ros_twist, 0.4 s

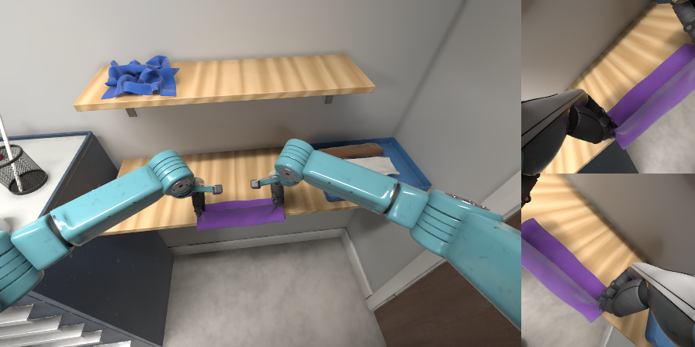R 514 -104 57, -25 0 -97, 97 1 -25, 0, tips 13 42 124, 22 48 125, 3 49 126. L 508 115 57, -25 0 -97, -97 -1 25, 0, tips 9 -43 124, 20 -45 124, 6 -54 128. Base. Camera 125 -9 613, 67 -8 -74, -12 -99 0

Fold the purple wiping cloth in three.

right_twist: {linear: {x: 0.053, y: 0.001, z: -0.045}, angular: {x: 0.00, y: 0.39, z: 0.00}}
right_gripper: {position: 0.000}
right_thumb: {thumb_x: 0.000, thumb_y: 0.000, thumb_z: 0.000}
right_index: {index_x: 0.000, index_y: 0.000, index_z: 0.000}
right_middle: {middle_x: 0.000, middle_y: 0.000, middle_z: 0.000}
left_twist: {linear: {x: 0.049, y: -0.001, z: -0.044}, angular: {x: -0.02, y: 0.40, z: 0.00}}
left_gripper: {position: 0.001}
left_thumb: {thumb_x: 0.000, thumb_y: 0.000, thumb_z: 0.000}
left_index: {index_x: 0.000, index_y: 0.000, index_z: 0.000}
left_middle: {middle_x: 0.000, middle_y: 0.000, middle_z: 0.000}
cmd_vel: {linear: {x: 0.000, y: 0.000}, angular: {z: 0.000}}
